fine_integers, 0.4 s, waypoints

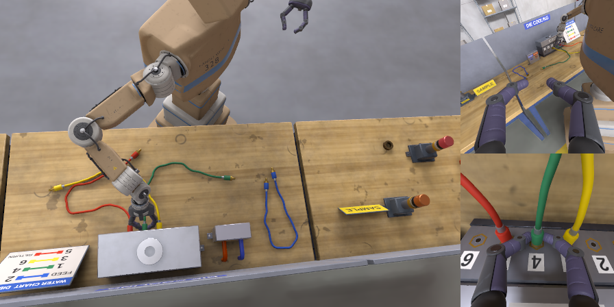R 238 -683 65, 30 -36 -89, 76 65 0, 14, tips 0 -15 145, 0 15 146. L 261 252 358, 23 -94 -25, -96 -17 -24, 30, tips 0 24 146, 0 -23 147. Base. Camera 430 -712 1426, -6 33 -94, 82 55 14
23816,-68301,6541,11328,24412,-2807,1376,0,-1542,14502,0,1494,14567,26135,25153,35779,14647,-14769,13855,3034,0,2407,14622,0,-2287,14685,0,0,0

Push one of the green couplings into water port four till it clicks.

23744,-68250,6608,11309,24411,-2810,1434,0,-1782,14562,0,1599,14623,26127,25196,35763,14636,-14763,13870,3100,0,2441,14654,0,-2322,14694,-12,12,-3
